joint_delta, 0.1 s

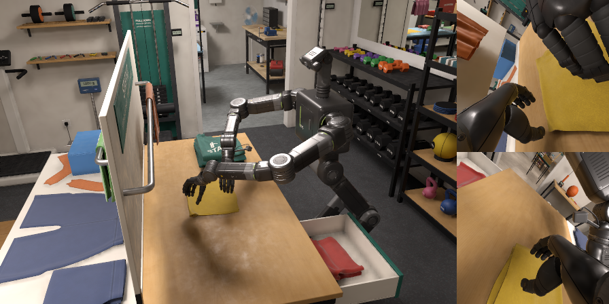R joints 81 22 -98 89 84 -41 -13, 471 47 893, 8 0 -100, 20 98 1, 55, tips 15 12 124, 21 82 125, 4 82 125, -12 82 122, -28 84 110. L joints 75 23 -84 57 97 -41 -56, 650 84 886, 32 5 -95, -27 96 -4, 55, tips 15 -12 125, 21 -82 125, 4 -82 125, -12 -82 122, -28 -84 109. Torso joints 326. Base. Camera 780 1541 1837, -18 -88 -44, -98 22 -3

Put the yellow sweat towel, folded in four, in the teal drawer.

R484459491462526506433501t500499500i500500500m500500500r500500500l500500500 L478485518468522490413501t500500500i500499500m500500500r500500500l500500500 B500500500
